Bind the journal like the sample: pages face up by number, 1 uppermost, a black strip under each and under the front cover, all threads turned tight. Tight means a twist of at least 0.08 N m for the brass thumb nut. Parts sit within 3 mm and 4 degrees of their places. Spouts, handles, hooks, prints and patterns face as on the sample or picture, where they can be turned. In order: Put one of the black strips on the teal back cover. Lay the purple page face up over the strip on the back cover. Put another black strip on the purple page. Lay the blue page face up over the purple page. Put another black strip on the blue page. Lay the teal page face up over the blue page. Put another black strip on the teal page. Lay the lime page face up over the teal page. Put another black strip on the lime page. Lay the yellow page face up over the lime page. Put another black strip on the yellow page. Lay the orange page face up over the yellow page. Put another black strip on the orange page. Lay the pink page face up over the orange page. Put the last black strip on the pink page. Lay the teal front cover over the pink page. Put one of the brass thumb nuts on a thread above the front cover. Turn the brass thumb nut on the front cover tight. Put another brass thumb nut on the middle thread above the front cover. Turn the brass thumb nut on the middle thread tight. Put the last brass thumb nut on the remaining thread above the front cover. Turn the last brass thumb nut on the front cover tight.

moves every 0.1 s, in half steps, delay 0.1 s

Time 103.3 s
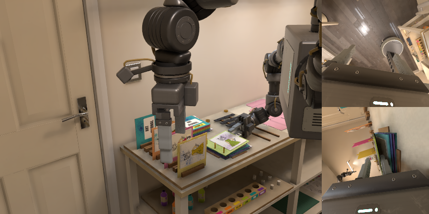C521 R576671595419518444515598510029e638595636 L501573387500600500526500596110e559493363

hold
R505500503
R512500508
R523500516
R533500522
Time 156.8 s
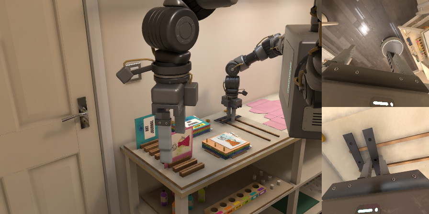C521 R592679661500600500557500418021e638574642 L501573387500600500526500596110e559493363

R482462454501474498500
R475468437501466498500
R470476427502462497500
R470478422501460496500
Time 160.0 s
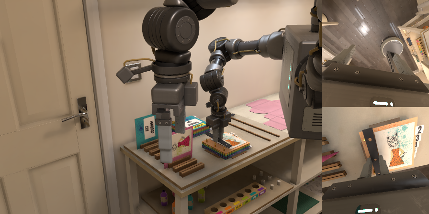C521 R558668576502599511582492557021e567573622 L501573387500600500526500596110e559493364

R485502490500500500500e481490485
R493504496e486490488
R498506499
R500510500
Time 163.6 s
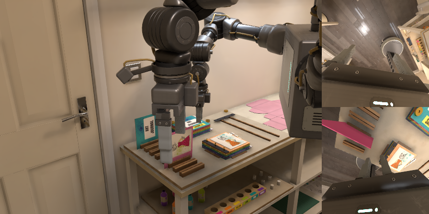C521 R534636565499600500521500598028e560544615 L501573387500600500526500596110e559493363

R457484478500460500500
R457494478500458500500
R456498480500460500500
R454498479500460500500
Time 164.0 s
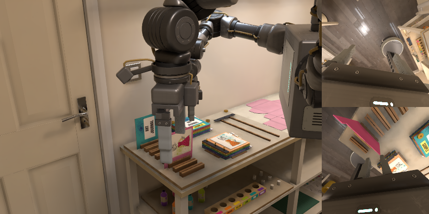C521 R525633560500600500492500600028e555541609 L501573387500600500526500596110e559493363

R454498479500460500500e475490462
R455498477500458500500
R457500478500460500500
R458502479500462500500
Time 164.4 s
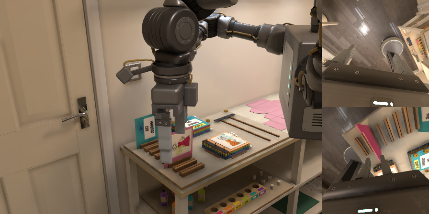C521 R516633556500600500464500593028e550540601 L501573387500600500526500596110e559493364

R462508484499466502500
R472514488499474502500
R481518492501484503500
R491516496502492501500
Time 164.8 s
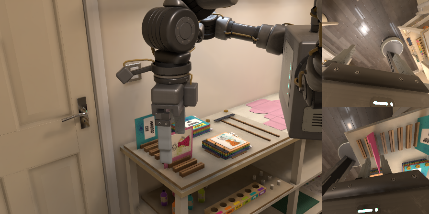C521 R509635553500600500444500583028e546540595 L501573387500600500526500596110e559493364

R498512499
R500506500
hold
hold
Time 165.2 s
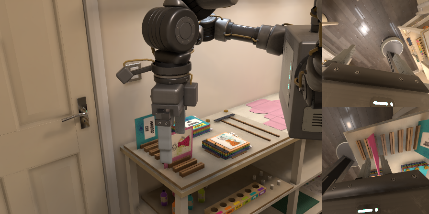C521 R508637552500600500443500582028e544542594 L501573387500600500526500596110e559493364

hold
R500510500
R500520500
R503540499
R501552498
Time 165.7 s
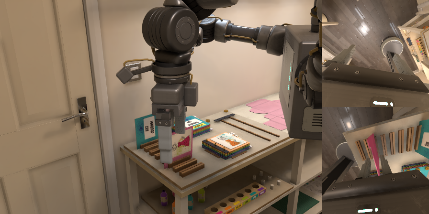C521 R508640552500600500443500582028e544543593 L501573387500600500526500596110e559493364

R500552500
R500542500
R500524500
R503510499
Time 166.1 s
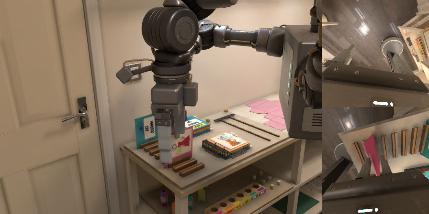C521 R508650552500600500443500582028e543550593 L501573387500600500526500596110e559493364

hold
R502500501500500500472
hold
hold
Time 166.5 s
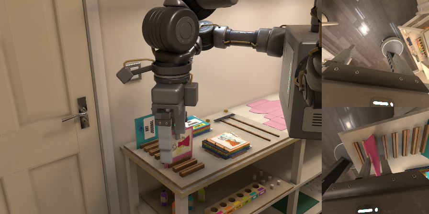C521 R508650552500600500443500582024e543551593 L501573387500600500526500596110e559493364

hold
R500500500
hold
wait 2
R500490500
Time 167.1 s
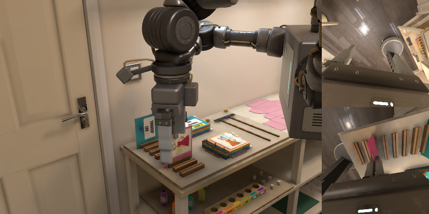C521 R508650552500600500443500582004e543551593 L501573387500600500526500596110e559493364

R500476500
R500454500
R502438501
R507426504e513442509
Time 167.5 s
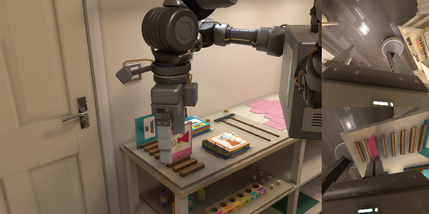C521 R508644552500600500443500582004e543548593 L501573387500600500526500596110e559493364

R517424511
R537428525
R560438540
R577456554
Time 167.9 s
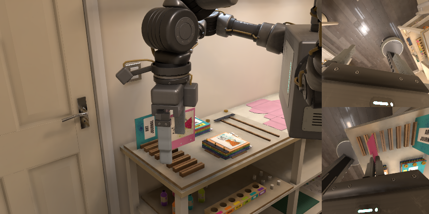C521 R513629555500600500443499582004e548537597 L501573387500600500526500596110e559493363

R587472564
R592488567
R595496566498500499500
R591502561496502499500e584502576
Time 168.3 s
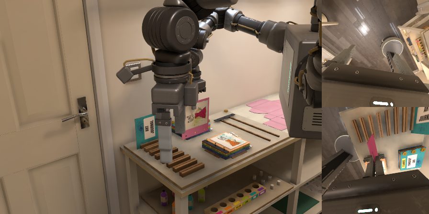C521 R531624568499600500443500582004e561532613 L501573387500600500526500596110e559493363

R586506555493506500500
R570510542486512503500
R555514530479516503500
R545516518473520504500
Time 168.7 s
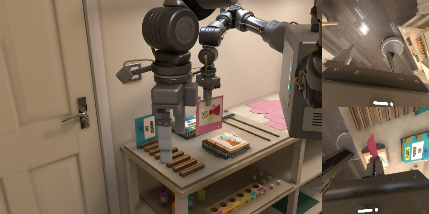C521 R547625578497600493447505585004e579535628 L501573387500600500526500596110e559493363

R537518513469524506500
R534516511468526508500
R534516511468526508500
R534516511468524508500
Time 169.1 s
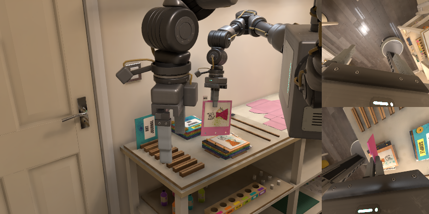C521 R555629581490596473462522590004e601544640 L501573387500600500526500596110e559493363

R532516510468524508500
R532516510468524508500
R533516512468526508500
R533516512468526508500
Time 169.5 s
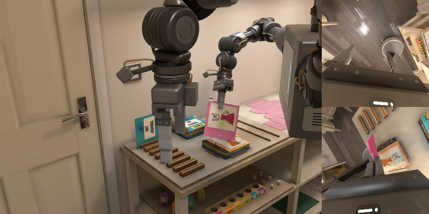C521 R561632583479587455475540588004e625554645 L501573387500600500526500596110e559493363

R533514512468524508500
R532514514468524508500
R530516513467524507500
R525520512467526507500
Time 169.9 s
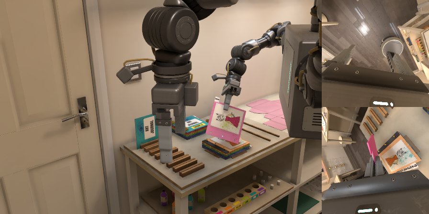C521 R568635586465573441488559580004e646560643 L501573387500600500526500596110e559493363

R519524511468526508500
R514528512468526508500
R509532511468524508500e507498500
R509532511468524508500e487496505
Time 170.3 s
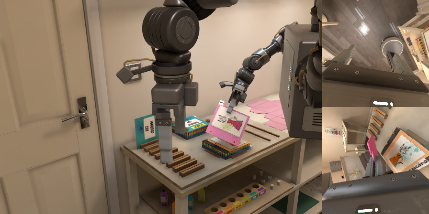C521 R572641588451556434498575566004e657562640 L501573387500600500526500596110e559493363

R509534511468526508500e473502511
R507532514468526508500
R508532513468526508500
R507530514469526510500e444544508
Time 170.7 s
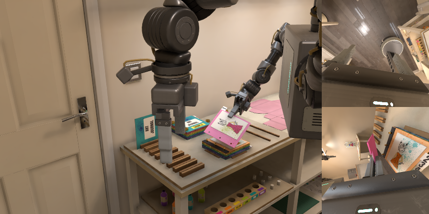C521 R574648591437538433504588547004e652563641 L501573387500600500526500596110e559493363

R507532514469526510500e447564503
R507532514470524509500e457580495
R508532513470524509500e467588488
R508532510476520508500
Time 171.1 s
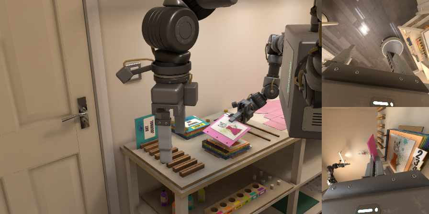C521 R576655594424521438505596526004e642574642 L501573387500600500526500596110e559493363

R503530507482514505500
R499526504491508503500
R497522501e502530489
R498516499
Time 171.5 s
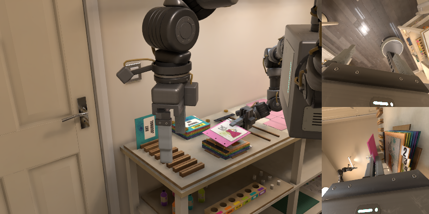C521 R577661595419512443504599515004e638589639 L501573387500600500526500596110e559493363

R500508500
R499502502
hold
hold
hold
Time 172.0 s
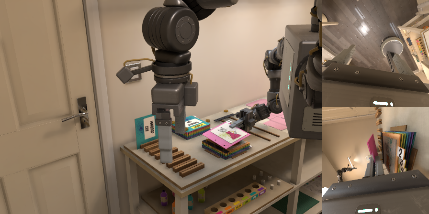C521 R576662595418512443504599515004e639591638 L501573387500600500526500596110e559493363

R501500498
R499502497499500502500
R499506497
R500508500
R500510500
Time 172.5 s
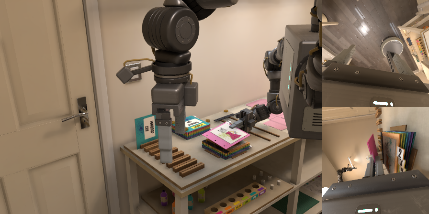C521 R576663595418511443503599515004e639592637 L501573387500600500526500596110e559493363

R500512500
R500516500498502499500
R500516500496502495500
R500516500491502492500
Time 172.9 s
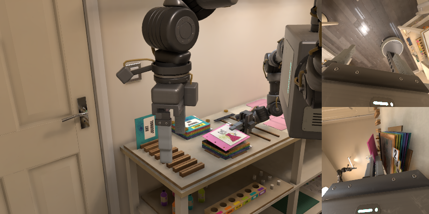C521 R576665595418511444504599514004e638595636 L501573387500600500526500596110e559493364

R499514502491500489500
R499510502491500492500
R499504502496500495500
R500502500
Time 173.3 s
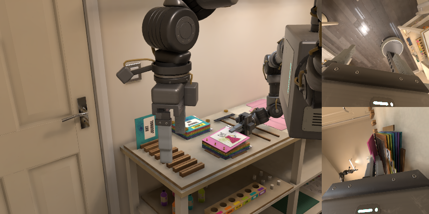C521 R576668595419513443510599508004e638596636 L501573387500600500526500596110e559493363

hold
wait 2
R500500500498500499512
hold
R500500500500500500500
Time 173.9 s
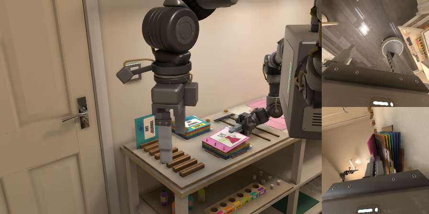C521 R576669595419513443511599508004e638596636 L501573387500600500526500596110e559493363

hold
R503498502
R508498506
R518500512
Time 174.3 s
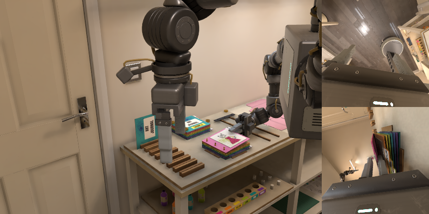C521 R576669595419513443511599508016e638596636 L501573387500600500526500596110e559493363

R528500519
R535500523e529500496
R538498526e535500495
R540494527e534496496
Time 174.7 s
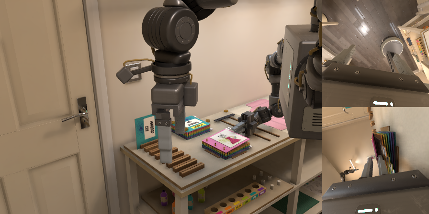C521 R581669599419513443511599508016e641596635 L501573387500600500526500596110e559493363

R537486527498502499500e527486499
R528480531499506494500e527472506
R517478536499510487500
R506484541496516481515
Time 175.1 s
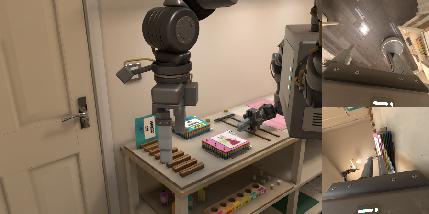C521 R589666605418514445513599507016e648593635 L501573387500600500526500596110e559493364

R499492545495522475500
R493500546496524471500
R492502548494524469500
R492504548494526469500
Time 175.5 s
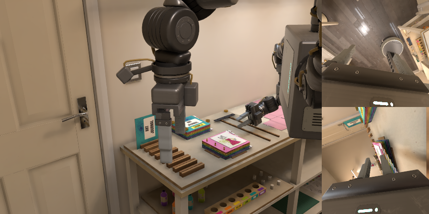C521 R589664613415527456530595501031e650582639 L501573387500600500526500596110e559493364

R494504549495526468500
R494504549495526468500
R494502549495526468500
R494504549495526468500
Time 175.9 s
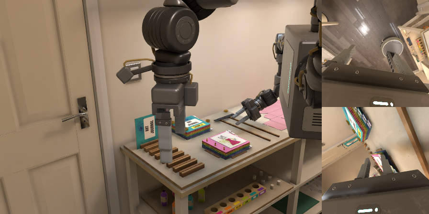C521 R587665623416545470549586490031e651571641 L501573387500600500526500596110e559493364

R495502550495526468500
R496502548494526469500
R496502548495526468500
R496504548495524468500
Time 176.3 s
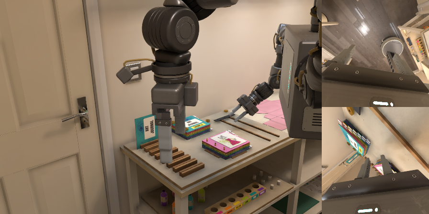C521 R586666634423562483564573476031e652561641 L501573387500600500526500596110e559493364

R496502548493526467500
R498504547493526467500
R498506547495526468500
R499510545495526468500
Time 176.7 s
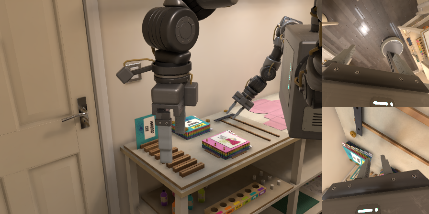C521 R585666643437577493573556460031e653554641 L501573387500600500526500596110e559493364

R499514545495526468500
R499516545495526468500
R500518546495524468500
R500518546493524467500
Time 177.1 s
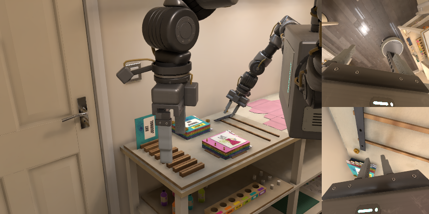C521 R585669653455589500575537445031e651555641 L501573387500600500526500596110e559493364

R501518544493526467500
R500516543495526468500
R500516543495526468500
R501514542494524469500
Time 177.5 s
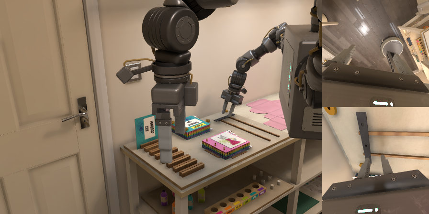C521 R585672662476597502570518431031e645564643 L501573387500600500526500596110e559493364

R502512537495522472500
R500510529497518476500
R500508517498512482500
R501504510499506490500
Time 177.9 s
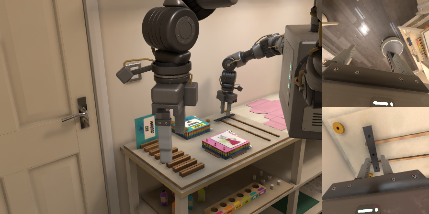C521 R585675670495600500560503420031e634575643 L501573387500600500526500596110e559493363

hold
hold
R501500498500500500500
R500500500
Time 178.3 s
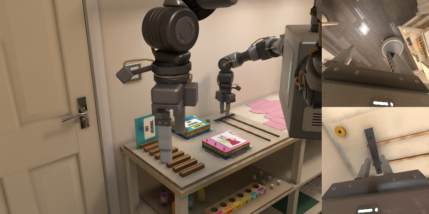C521 R585675671500600500557500418031e630577642 L501573387500600500526500596110e559493364

R500504500
R500508500
R500516500
R502522501
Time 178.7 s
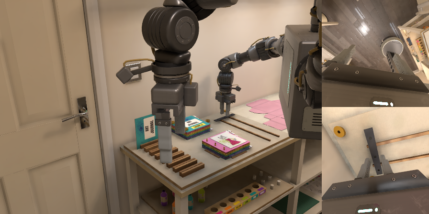C521 R585676671500600500557500418031e630578642 L501573387500600500526500596110e559493363

R502524501
R500518500
R500510500
hold
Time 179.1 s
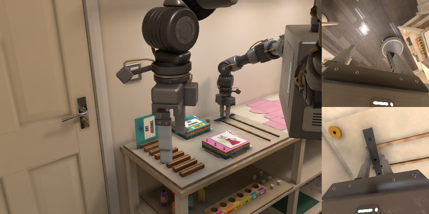C521 R585681671500600500557500418031e629580642 L501573387500600500526500596110e559493364

hold
R500500500500500500469
hold
hold
hold
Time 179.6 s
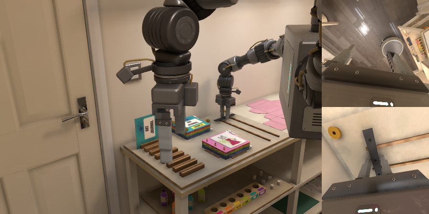C521 R585681671500600500557500418021e628581642 L501573387500600500526500596110e559493364

hold
hold
R500490500
R499480497
R497468486501494498500
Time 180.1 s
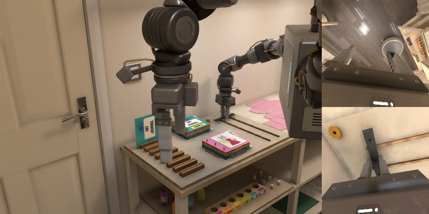C521 R585680671500600500557500418021e629580642 L501573387500600500526500596110e559493364

R492462468501486498500
R485462447501474498500
R480470429501466498500
R478476418501462498500
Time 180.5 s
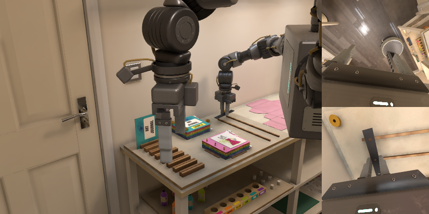C521 R583673663501600501568500426021e632576643 L501573387500600500526500596110e559493364

R478478415499460497500
R478478415501460496500e484494502
R476480414502458497500e480500501
R475484416501460498500
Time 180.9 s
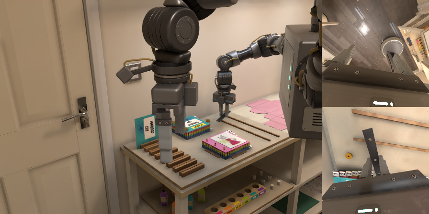C521 R578668646502600503586499448021e632574643 L501573387500600500526500596110e559493364

R478490415499460497500
R476494414499458497500e459516497
R475500416502458497500e449512497
R476502414502460497500e438510495
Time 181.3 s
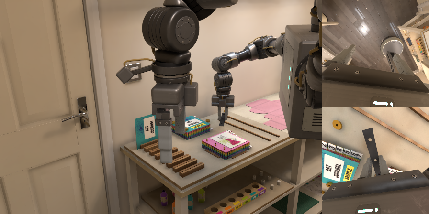C521 R573666629503600504597498475021e626576643 L501573387500600500526500596110e559493364

R476502414502460497500e435512493
R476502414501460498500e428508488
R476504414501460496500e418504486
R476502414501458496500e410502480
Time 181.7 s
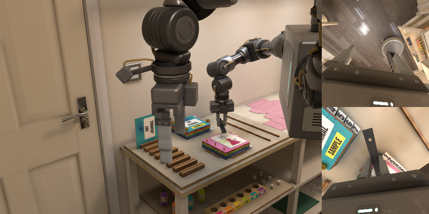C521 R568667611503600507600497504021e613579641 L501573387500600500526500596110e559493364

R475502416502460497500e404500474
R475502416501460498500e400494466
R476502414502460497500e394492460
R478502418501460496500e392486449
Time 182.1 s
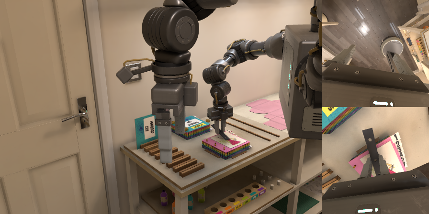C521 R563667593503600509594494533021e593578636 L501573387500600500526500596110e559493364

R479502423501464498500e400482447
R482502440501472498500e418476454
R489500456501478498500e437480460
R494500477e462482474
